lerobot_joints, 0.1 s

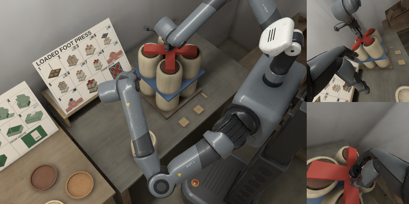R joints 127 44 -111 109 111 -95 156, 522 -97 374, -1 0 -100, 14 -99 0, 54, tips 17 11 124, 27 81 124, 6 82 125, -13 41 64. L joints 25 61 6 118 105 -88 -27, 499 230 403, 5 -17 -98, -30 94 -17, 96, tips 17 13 122, 29 -106 123, 6 -107 124, -13 -40 66. Torso joints 668. Base. Camera 33 743 1399, 31 -44 -84, -82 -58 0
{"right_j1.pos": 127.2, "right_j2.pos": 43.5, "right_j3.pos": -111.3, "right_j4.pos": 108.8, "right_j5.pos": 110.7, "right_j6.pos": -95.3, "right_j7.pos": 156.1, "right_grip.pos": 57, "right_thumb_x.pos": 16.6, "right_thumb_y.pos": 11.0, "right_thumb_z.pos": 123.7, "right_index_x.pos": 26.7, "right_index_y.pos": 81.3, "right_index_z.pos": 124.4, "right_middle_x.pos": 5.6, "right_middle_y.pos": 82.1, "right_middle_z.pos": 124.9, "right_ring_x.pos": -13.2, "right_ring_y.pos": 40.6, "right_ring_z.pos": 63.7, "left_j1.pos": 25.3, "left_j2.pos": 61.0, "left_j3.pos": 6.0, "left_j4.pos": 118.0, "left_j5.pos": 104.7, "left_j6.pos": -88.0, "left_j7.pos": -26.8, "left_grip.pos": 100, "left_thumb_x.pos": 17.1, "left_thumb_y.pos": 12.7, "left_thumb_z.pos": 121.8, "left_index_x.pos": 29.1, "left_index_y.pos": -106.2, "left_index_z.pos": 123.4, "left_middle_x.pos": 5.6, "left_middle_y.pos": -106.7, "left_middle_z.pos": 124.5, "left_ring_x.pos": -13.1, "left_ring_y.pos": -40.2, "left_ring_z.pos": 66.2, "t1.pos": 667.7, "forward.pos": 0.0, "left.pos": 0.0, "turn_left.pos": 0.0}

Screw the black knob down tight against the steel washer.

{"right_j1.pos": 128.4, "right_j2.pos": 46.3, "right_j3.pos": -112.3, "right_j4.pos": 113.9, "right_j5.pos": 105.1, "right_j6.pos": -91.5, "right_j7.pos": 149.4, "right_grip.pos": 57, "right_thumb_x.pos": 17.1, "right_thumb_y.pos": 11.1, "right_thumb_z.pos": 123.7, "right_index_x.pos": 27.1, "right_index_y.pos": 81.5, "right_index_z.pos": 124.4, "right_middle_x.pos": 5.6, "right_middle_y.pos": 82.3, "right_middle_z.pos": 124.9, "right_ring_x.pos": -13.2, "right_ring_y.pos": 40.1, "right_ring_z.pos": 66.5, "left_j1.pos": 25.4, "left_j2.pos": 61.0, "left_j3.pos": 6.0, "left_j4.pos": 118.1, "left_j5.pos": 104.7, "left_j6.pos": -88.0, "left_j7.pos": -26.6, "left_grip.pos": 100, "left_thumb_x.pos": 17.2, "left_thumb_y.pos": 12.6, "left_thumb_z.pos": 121.8, "left_index_x.pos": 29.4, "left_index_y.pos": -105.8, "left_index_z.pos": 122.9, "left_middle_x.pos": 5.6, "left_middle_y.pos": -106.8, "left_middle_z.pos": 124.5, "left_ring_x.pos": -13.3, "left_ring_y.pos": -40.2, "left_ring_z.pos": 66.3, "t1.pos": 667.2, "forward.pos": 0.0, "left.pos": 0.0, "turn_left.pos": 0.0}
